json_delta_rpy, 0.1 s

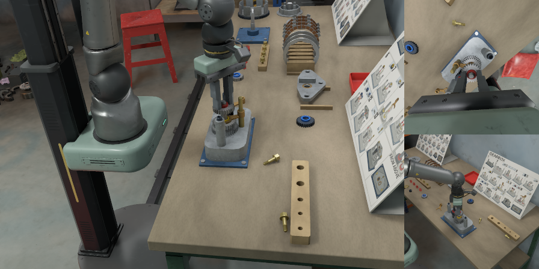R 388 -166 127, 0 0 -100, -67 -75 0, 23. Camera 550 -1071 638, -20 81 -55, 98 18 -9

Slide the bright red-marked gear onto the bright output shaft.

{"arm": {"position": {"x": -0.1, "y": 0.1, "z": -6.3}, "grip": 0.00}}
